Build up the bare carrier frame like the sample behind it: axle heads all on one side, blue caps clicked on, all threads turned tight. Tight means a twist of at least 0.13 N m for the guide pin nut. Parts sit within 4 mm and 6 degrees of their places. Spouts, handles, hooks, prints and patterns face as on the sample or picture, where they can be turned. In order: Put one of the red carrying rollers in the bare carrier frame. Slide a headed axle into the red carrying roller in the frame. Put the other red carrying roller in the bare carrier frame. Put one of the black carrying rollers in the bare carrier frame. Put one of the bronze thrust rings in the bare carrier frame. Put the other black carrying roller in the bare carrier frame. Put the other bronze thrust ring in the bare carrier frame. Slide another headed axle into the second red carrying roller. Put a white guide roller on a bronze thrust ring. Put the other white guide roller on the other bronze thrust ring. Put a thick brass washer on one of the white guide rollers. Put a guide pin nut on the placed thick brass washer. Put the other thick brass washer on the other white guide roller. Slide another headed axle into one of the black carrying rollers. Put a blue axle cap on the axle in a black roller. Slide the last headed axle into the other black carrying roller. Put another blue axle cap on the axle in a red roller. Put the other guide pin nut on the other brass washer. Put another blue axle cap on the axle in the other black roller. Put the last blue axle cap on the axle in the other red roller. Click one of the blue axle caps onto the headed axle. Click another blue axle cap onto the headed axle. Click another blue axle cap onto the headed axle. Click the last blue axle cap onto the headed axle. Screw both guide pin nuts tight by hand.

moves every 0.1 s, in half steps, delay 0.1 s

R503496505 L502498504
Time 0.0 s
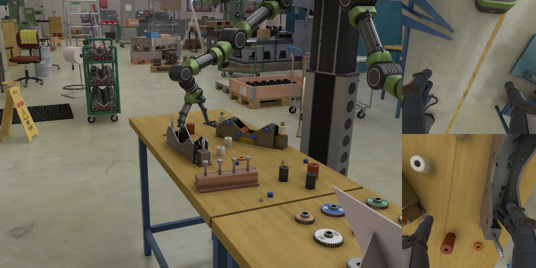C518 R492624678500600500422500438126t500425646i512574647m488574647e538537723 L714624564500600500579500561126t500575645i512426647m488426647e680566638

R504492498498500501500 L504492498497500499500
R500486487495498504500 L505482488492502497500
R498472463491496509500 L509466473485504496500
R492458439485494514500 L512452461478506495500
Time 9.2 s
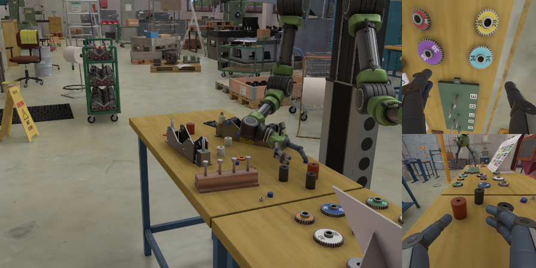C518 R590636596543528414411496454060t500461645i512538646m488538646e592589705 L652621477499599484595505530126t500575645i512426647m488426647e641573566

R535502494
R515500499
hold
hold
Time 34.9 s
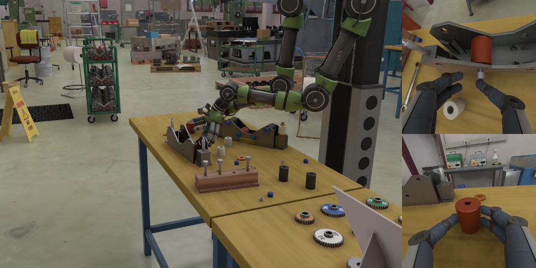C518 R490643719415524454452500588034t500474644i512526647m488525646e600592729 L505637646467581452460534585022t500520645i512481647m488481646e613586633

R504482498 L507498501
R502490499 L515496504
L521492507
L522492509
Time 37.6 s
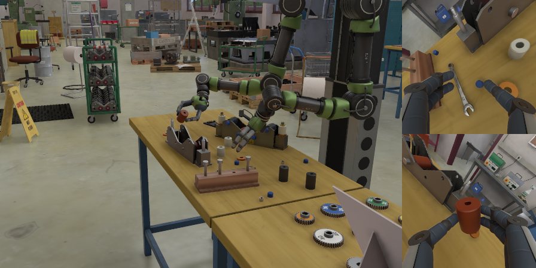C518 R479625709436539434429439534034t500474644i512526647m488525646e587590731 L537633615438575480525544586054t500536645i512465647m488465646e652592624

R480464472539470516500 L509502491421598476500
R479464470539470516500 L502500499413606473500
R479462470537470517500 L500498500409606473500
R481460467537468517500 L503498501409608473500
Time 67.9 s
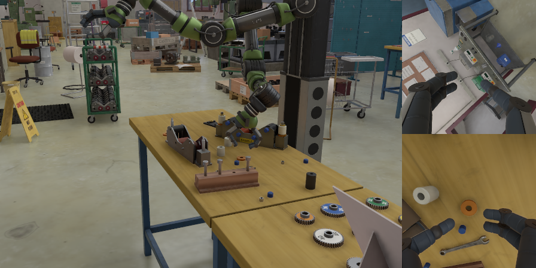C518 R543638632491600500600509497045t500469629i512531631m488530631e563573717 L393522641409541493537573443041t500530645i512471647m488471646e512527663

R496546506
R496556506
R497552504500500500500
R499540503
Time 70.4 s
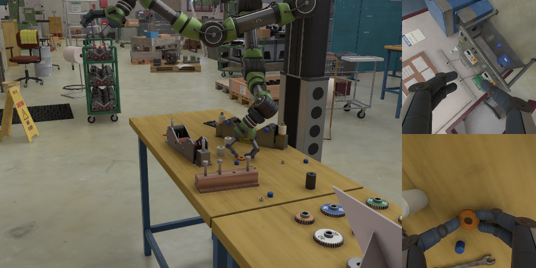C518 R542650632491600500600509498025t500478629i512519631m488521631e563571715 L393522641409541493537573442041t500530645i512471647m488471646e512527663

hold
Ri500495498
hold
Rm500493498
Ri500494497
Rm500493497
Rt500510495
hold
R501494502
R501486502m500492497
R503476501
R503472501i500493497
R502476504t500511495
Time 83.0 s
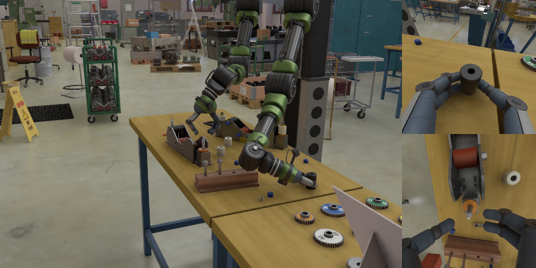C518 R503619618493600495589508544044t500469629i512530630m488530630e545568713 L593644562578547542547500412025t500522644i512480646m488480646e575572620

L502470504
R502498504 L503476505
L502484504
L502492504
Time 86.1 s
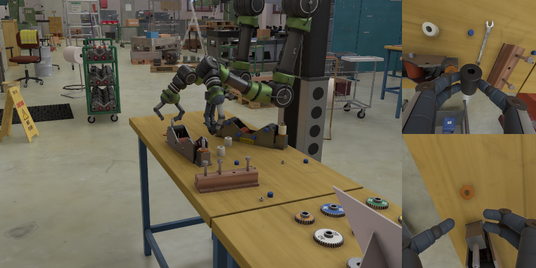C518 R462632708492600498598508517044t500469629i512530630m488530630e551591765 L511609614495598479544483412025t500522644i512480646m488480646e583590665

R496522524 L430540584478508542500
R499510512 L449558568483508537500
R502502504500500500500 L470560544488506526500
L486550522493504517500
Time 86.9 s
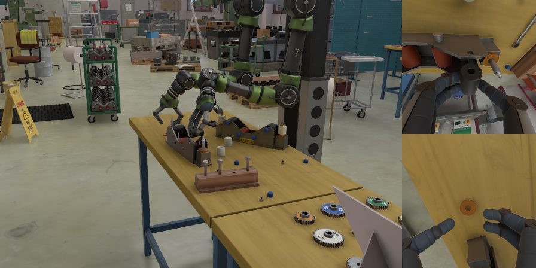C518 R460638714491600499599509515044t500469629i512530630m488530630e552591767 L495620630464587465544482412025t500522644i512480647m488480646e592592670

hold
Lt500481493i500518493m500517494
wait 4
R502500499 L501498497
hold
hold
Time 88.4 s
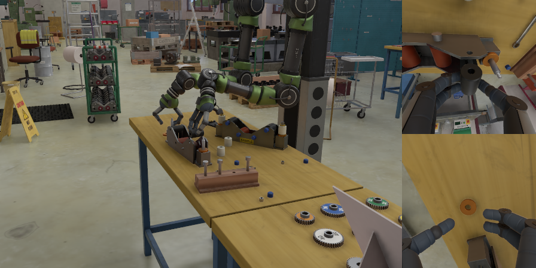C518 R460638713491600499599509515044t500469629i512530630m488530630e552591767 L495620630464587465544483412025t500522644i512480646m488480646e592592670

R496554502 L507516501498502505500
R498550501 L504522500
R498540501 L503528501
R501524502 L503530501
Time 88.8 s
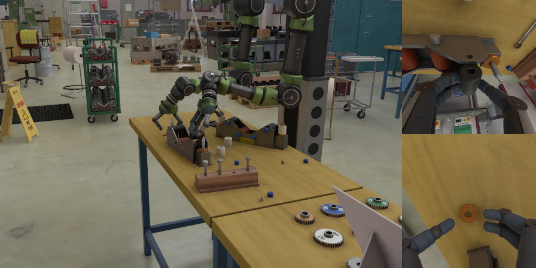C518 R459646714492600499599508515044t500469629i512530630m488530630e552591767 L496622630462585465543483411025t500522644i512480646m488480646e594592670

R501512502 L503528501
L503522501
L501514502
L501508502
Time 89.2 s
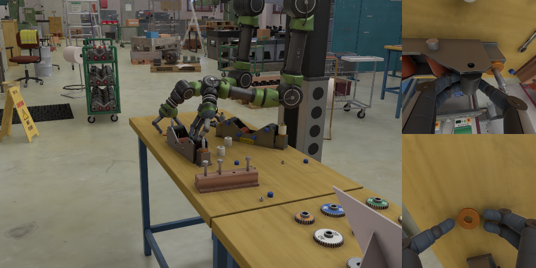C518 R459650714492600499599509515044t500469629i512530630m488530630e552591767 L496627630461585465543483411025t500522644i512480646m488480646e595592670

hold
hold
hold
hold
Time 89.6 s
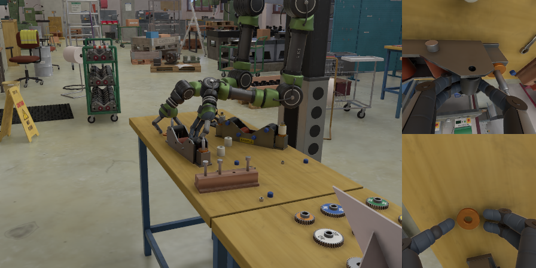C518 R459650714491600499599509515044t500469629i512530630m488530630e552591767 L495628630461585465543483411025t500522644i512480646m488480646e595592670

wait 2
Rt500505500i500495500m500495500 Lt500491497i500509497m500509497
Lt500501500i500501500m500501500
Rt500505500 Lt500501500i500499500m500498500
Rt500505500i500495500m500495500 Lt500502500i500497500m500497500
Rt500505500i500495500m500495500 Lt500503500i500496500m500496500
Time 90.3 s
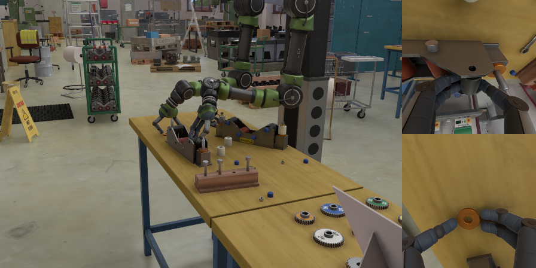C518 R459650714491600499599509515035t500474629i512526630m488526630e552591767 L495628630461585465543483411029t500525645i512479647m488478647e595592670

Rt500505500m500495500 Lt500505500i500492500m500493500
Rt500505500i500495500m500495500 Lt500505501
Rt500505500i500495500m500495500 Lt500502501
Rt500499500m500501500 Li500498500
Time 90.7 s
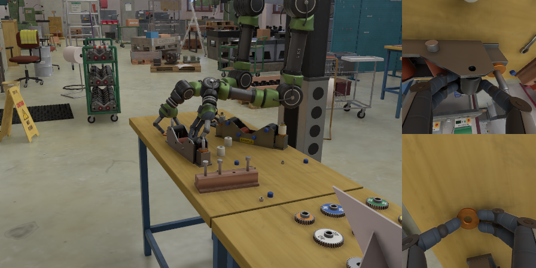C518 R459650714491600499599509515026t500478629i512521630m488521631e552591767 L495628630461585465543483411039t500529645i512473647m488473647e595592670

Rt500504498i500498499m500498499
Rt500508495i500496497m500495497
Rt500512494i500494497m500493497 Lt500501500
Rt500511494 L503492501
Ri500493497 L506482504
L510468506
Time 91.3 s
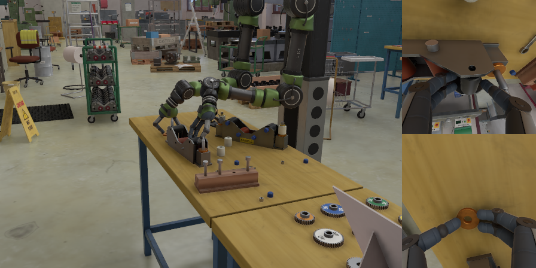C518 R459650714492600499599509515025t500478629i512521630m488521630e552591767 L496628630461585465543483411042t500530646i512471647m488471647e595592670

L512452510
L512448510
L511454508
L507470505
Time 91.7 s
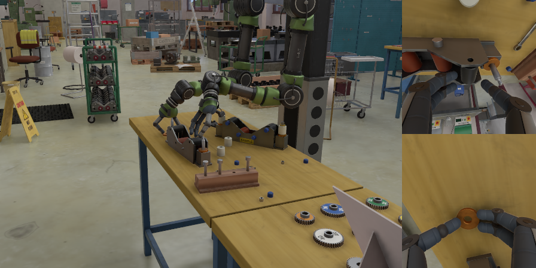C518 R459650714492600499599509515025t500478629i512521630m488521630e552591767 L497621631461585465543483411042t500530646i512471647m488471647e596592671

L504484505
hold
hold
R502494499
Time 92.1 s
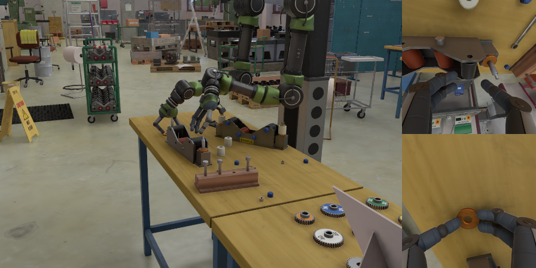C518 R459650714492600499599509515025t500478629i512521630m488521630e552591767 L498618632461585465543483411042t500530646i512471647m488471647e596592671

R502486499
R502476499
R501472502
R501476502
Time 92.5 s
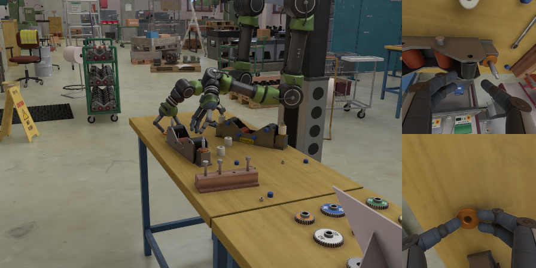C518 R459647713491600499599509515025t500478629i512521631m488521631e552591767 L498618632461585465543483411042t500530646i512471647m488471647e596592671

R501484502
hold
hold
hold
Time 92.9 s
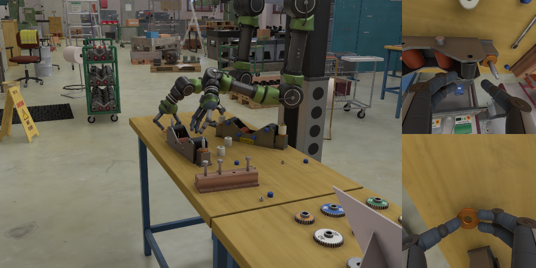C518 R459645714491600499599509515025t500478629i512521631m488521631e552591767 L498618632461585465543483411042t500530646i512471647m488471647e596592671

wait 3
R504484494500498500500 L508490498498496501500t500499500i500501500m500501500
R506468486498496501500 L516482492495490504500t500495499i500504499m500504499
R511438468498490501500 L532470480494480510500t500496500i500504500m500503500
R517414454498486501500 L547466464492472515500t500496499i500503499
R523394442500482500500 L560468446489464519500t500491498i500507499m500507499
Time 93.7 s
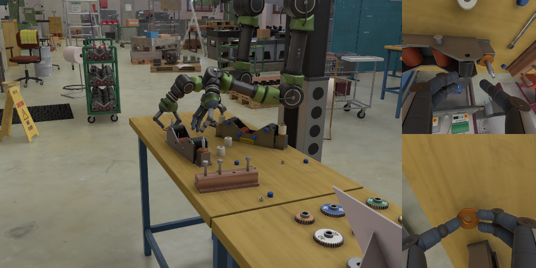C518 R459642712491600498598509516025t500478629i512521631m488521631e552591767 L499617631461584463546482413038t500528645i512473646m488473646e597592671

R525388434500478500500 L569478432488460521500t500499500i500501500m500501500
R529390423500476500500 L574488424488458521500t500494499i500505499m500505499
R534404414500472500500 L577498417487456520500t500503502i500499501m500499501
R536438411500472500500 L579504412487456520500t500502501
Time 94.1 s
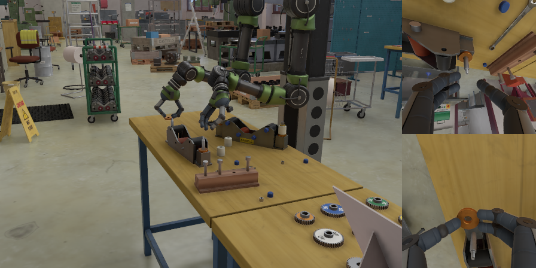C518 R463624701491600497596509528025t500478629i512521631m488521631e549591763 L510612620461577449566484427029t500522644i512477646m488477646e603592671

R535476416500472500500 L582508408486456520500
R526508440502480499500 L581510407486458520500
R516520465500486500500 L584514408486458520500t500501500
R509518487 L582514408486458520500
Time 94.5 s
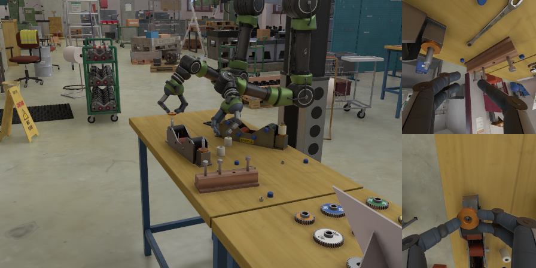C518 R468617688491600496590509542025t500478629i512521631m488521631e546589757 L523613605467569435583489446031t500524645i512477647m488476647e608592673

R504510498 L583516410487458520500
L576512418486460518500
L568512429489466514500
L552508448492474511500
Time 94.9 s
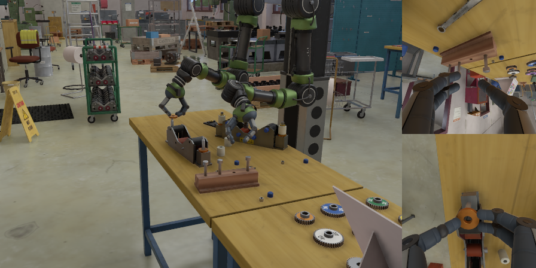C518 R469620686492600496589509544025t500478629i512521631m488521631e546589757 L536615590476560424594496467032t500525646i512477647m488476647e610592675

L536506464495482507500
L520502481495490504500
hold
hold
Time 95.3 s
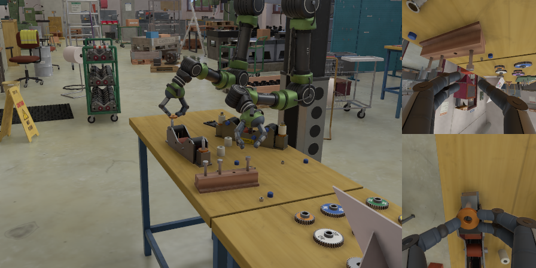C518 R469620686492600496589509544025t500478629i512521631m488521631e546589757 L543617582483556419598500479032t500525646i512477647m488476647e609592675

hold
hold
Rt500510495i500492496
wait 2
R499498503502500499500 L499510494
R495500504501500497500 L498522483498500501500
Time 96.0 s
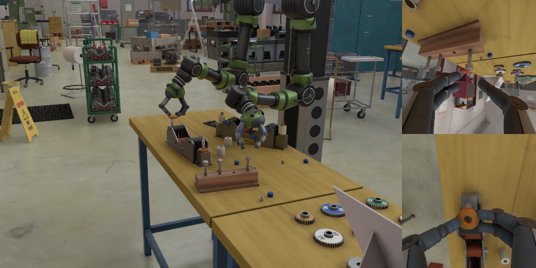C518 R469620686492600496589509544025t500478629i512521631m488521631e546589757 L543617582483556419598500480032t500525646i512477647m488476647e609592675

R494502505503500496500 L496538473496500502500
R494508505 L496544469
R497512504 L495542471
R499516503 L497532477
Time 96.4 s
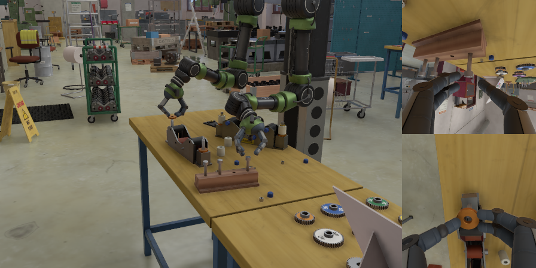C518 R468621686493600497589507544025t500478629i512521631m488521631e545589756 L542623577483554418598500480032t500525646i512477647m488476647e607592674

R501518502 L500518487
R502520504
R502526504
R501532502
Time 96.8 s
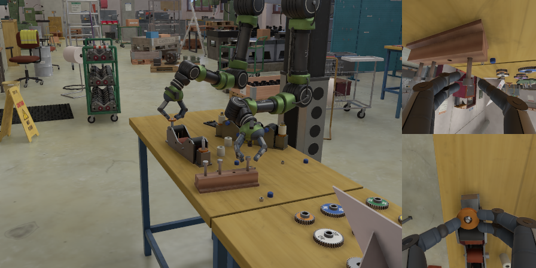C518 R468624686494600497589507544025t500478629i512521631m488521631e545589757 L542626575483554418598500480032t500525646i512477647m488476647e605592673

R501540502
R503544501
R503542501
R503534501
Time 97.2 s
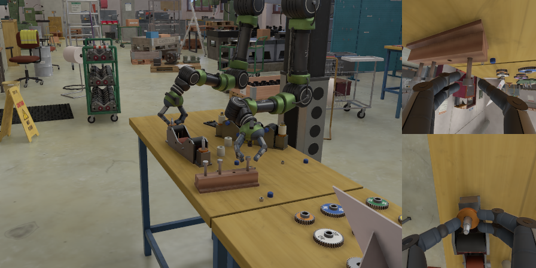C518 R468631686494600497589507544025t500478629i512521631m488521631e546589758 L542626575483554418598500480032t500525646i512477647m488476647e605592673

R501524502
R501516502
hold
hold
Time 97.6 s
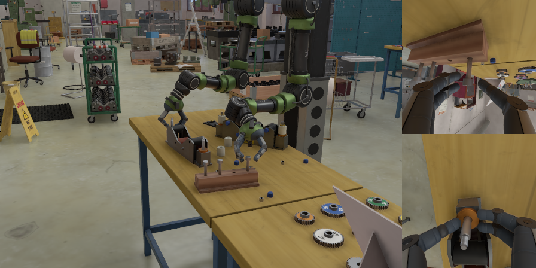C518 R468635686493600497589507544025t500478629i512521631m488521631e547590758 L542626575483554418598500480032t500525646i512477647m488476647e605592673

hold
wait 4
Rt500505498i500496498m500496499 Lt500495500i500505500m500505500
Rt500501500i500499500m500499500
Rt500498500i500502500m500502500 Lt500495500i500506500m500506500
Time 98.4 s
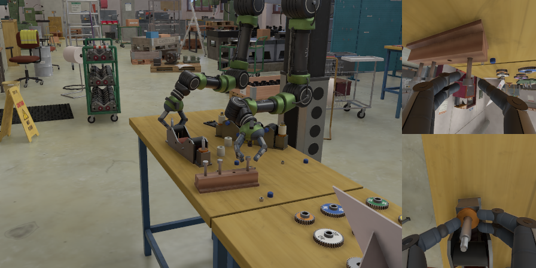C518 R468635686493600497589507544025t500478629i512521631m488521631e547590758 L542626575483554418598500480031t500525646i512477647m488476647e605592673

Rt500497500i500503500m500503500 Lt500495500i500506500m500506500
Rt500495500i500505500m500505500 Lt500495500i500506500m500506500
Rt500492500i500508500m500508500 Lt500495500i500506500m500506500
Rt500493500i500507500m500507500 Lt500495500i500506500m500506500
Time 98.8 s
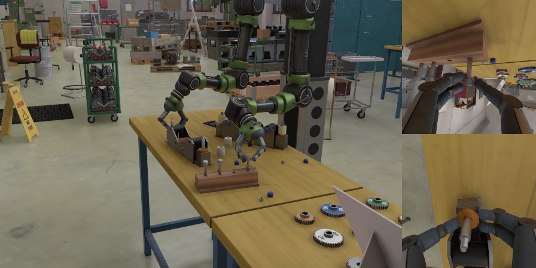C518 R468635686493600497589507544030t500476629i512523631m488523631e547590758 L542626575483554418598500480016t500518646i512484647m488484647e605592673

Rt500495500 Lt500500499i500501500m500503500
Lt500494498i500505498m500505498
Lt500488495i500509496m500508496
Ri500501500 Lt500484493i500512495m500511495
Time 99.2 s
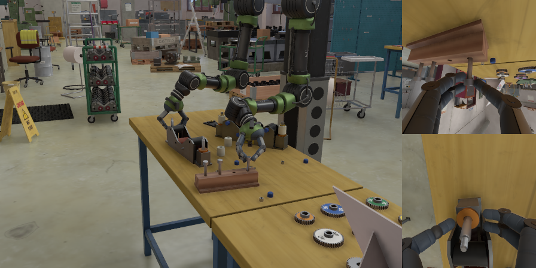C518 R468635686493600497589507544044t500469629i512530631m488530631e547590758 L542626575483554418598500480013t500517646i512486647m488487647e605592673

L501498502i500512495
Li500513495m500511496
Lm500512495
R501492502 Lt500487495
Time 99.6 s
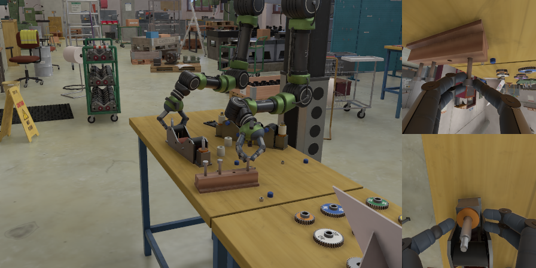C518 R468635686493600497589507544045t500469629i512531631m488530631e547590758 L542626575483554418598500480010t500514644i512487647m488488647e605592673

R503482501 Lt500491497i500510496m500508497
R503466501
R503448501
R501436502
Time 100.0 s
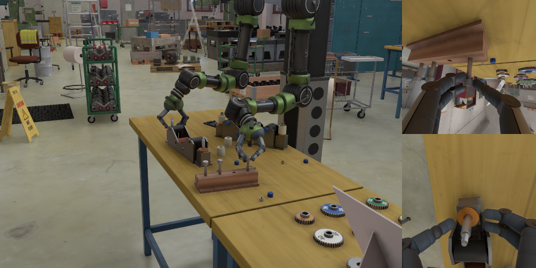C518 R468633686493600497589507544045t500469629i512531631m488530631e546590758 L542626575483554418598500480010t500514645i512487647m488488647e605592673

R501430502
R501436502 L501492502
R501450502 L501482502
R502468504 L501468502
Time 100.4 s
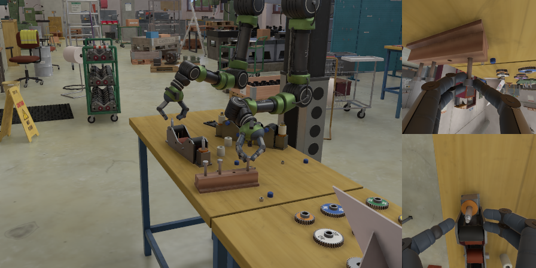C518 R468623686493600497589507544045t500469629i512531631m488530631e545589757 L542626575483554418598500480010t500514645i512487647m488488647e605592673

R502484504 L502454504
L502444504
L502440504t500489496m500509496
R501498502 L502444504t500487495i500512495m500510496
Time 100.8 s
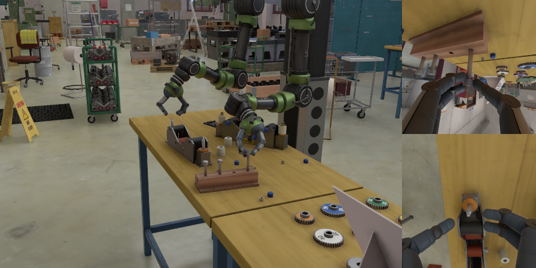C518 R468619686493600497589507545045t500469629i512531631m488530631e545589756 L542620575483554418598500480010t500514645i512487647m488488647e605592673

L502456504t500486494i500513494m500511495
L501470502
hold
L501492502i500512495
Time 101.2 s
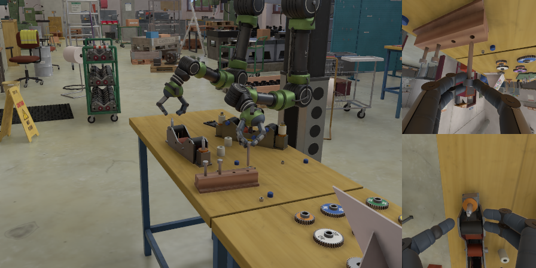C518 R468619686493600497589507544045t500469629i512531631m488530631e544589756 L542612575483554418598500480009t500514645i512488646m488488646e605592673

hold
hold
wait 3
R498486496496500502500 L501496511500498504500
R494470492494500505500 L501492520503496512500
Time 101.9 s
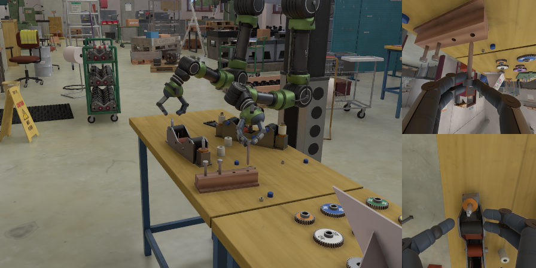C518 R468619686493600497589507544045t500469629i512531631m488530631e544589756 L542612575483554418598500480009t500514645i512488646m488488646e605592673

R486448485489500510500 L500490540507492523500
R480434481488500512500 L497492557511488532500
R482436482488500512500 L496500573515486539500
R487450486491500509500 L494508579518484542500
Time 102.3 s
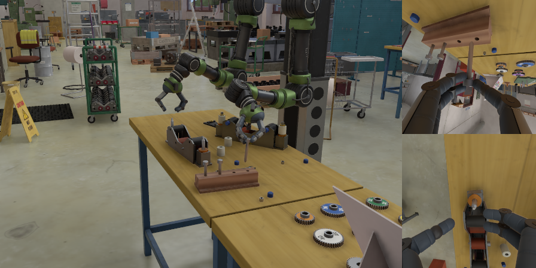C518 R466612684489599493589513544045t500469629i512531631m488530631e544588755 L541611580480555419598511483009t500514645i512488646m488488646e607592674

R493470495 L494516583519484544500
R496486497 L493522586521484543500
L491524587522482545500
L491526587524482544500
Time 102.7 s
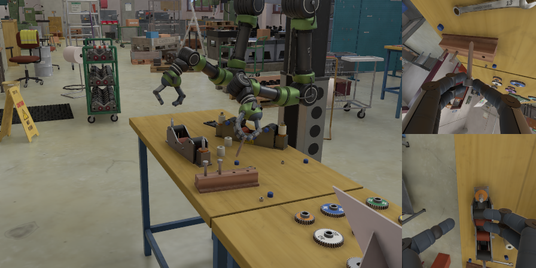C518 R464606682486598489588518543045t500469629i512531631m488530631e542588753 L540613593474557422593535494009t500514645i512488646m488488646e613591677

L490526585523482542500
L490528585525482541500
L490526583527482540500
L491526580527482540500
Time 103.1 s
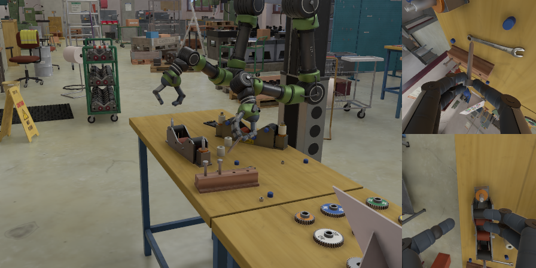C518 R464606682486598489588518543045t500469629i512531631m488530631e542588753 L538617607467559427582557509009t500514645i512488646m488488646e620590678

L489524577528482540500
L490524574528482540500
L491522571530480539500
L491522569531480536500
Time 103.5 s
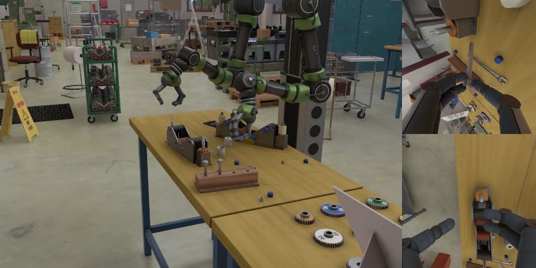C518 R464606682486598489588518543045t500469629i512531631m488530631e542588753 L535622620461562432565571527009t500514645i512488646m488488646e627588679

L492520566535480534500
L491520563535482534500
L490520561536480533500
L488518562536480532500
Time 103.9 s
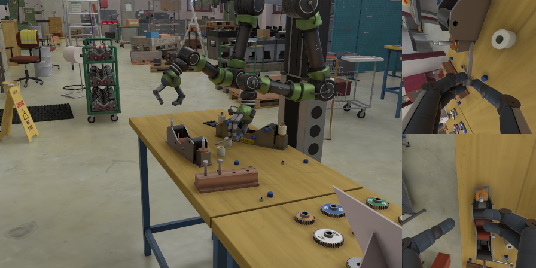C518 R464606682486598489588518543045t500469629i512531631m488530631e542588753 L533626631455565439546575547009t500514645i512488646m488488646e633586680

L488516562536480529500
L486514563538480528500
L483514562540478527500
L482514562539478525500
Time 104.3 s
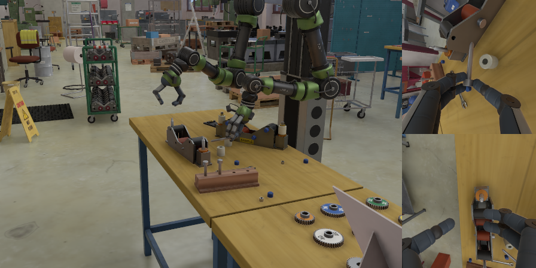C518 R464606682486598489588518543045t500469629i512531631m488530631e542588753 L531629641450569447527570566009t500514645i512488646m488488646e637585680

L480514563540476523500
L478512564540476523500
L475512566541476520500
L474510564541476520500
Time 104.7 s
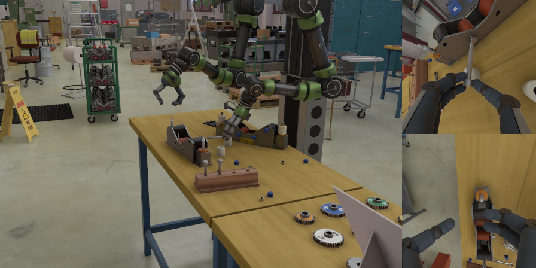C518 R464606682486598489588518543045t500469629i512531631m488530631e542588753 L528631649448572455510558581009t500514645i512488646m488488646e640584679

L471508563542476517500
L471508563544476516500
L470506562543476515500
L469506560545476514500
